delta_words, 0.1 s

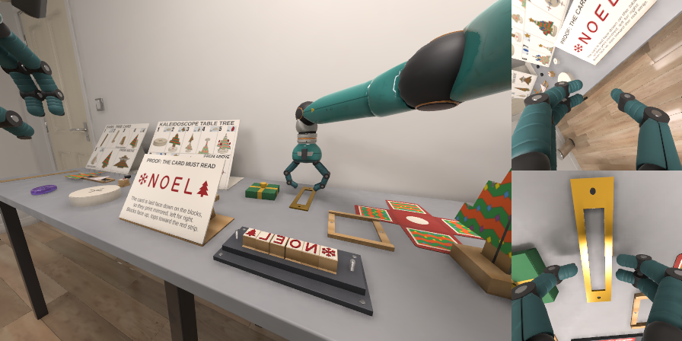R 164 174 537, 3 100 -1, 90 -3 -43, 51, tips 0 -34 132, 12 33 132, -12 33 132. L -300 -26 239, -9 84 54, 30 54 -79, 40, tips 0 29 146, 12 -28 147, -12 -28 146. Base. Camera 205, 0 21 98, 100 0 0

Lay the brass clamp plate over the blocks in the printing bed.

R down 22 tipaway 0 open 1t500500500i500500500m500501500 L right 0 open 1t500500499i500500500m500499500 B500500500
